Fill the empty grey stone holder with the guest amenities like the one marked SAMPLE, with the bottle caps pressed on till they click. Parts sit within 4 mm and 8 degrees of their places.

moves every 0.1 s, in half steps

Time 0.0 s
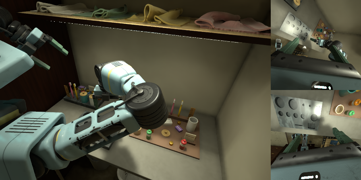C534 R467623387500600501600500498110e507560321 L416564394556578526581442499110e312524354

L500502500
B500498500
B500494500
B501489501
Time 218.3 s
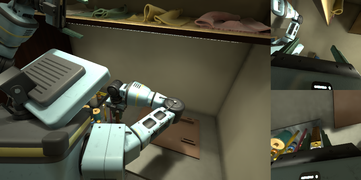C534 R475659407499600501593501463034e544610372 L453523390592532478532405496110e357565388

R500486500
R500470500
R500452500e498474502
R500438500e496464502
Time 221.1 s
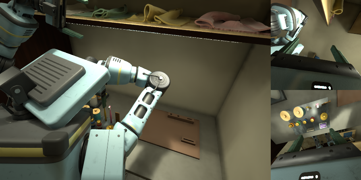C534 R450622394500600500593500462090e524583383 L453523390592532478532405496110e357565388

done
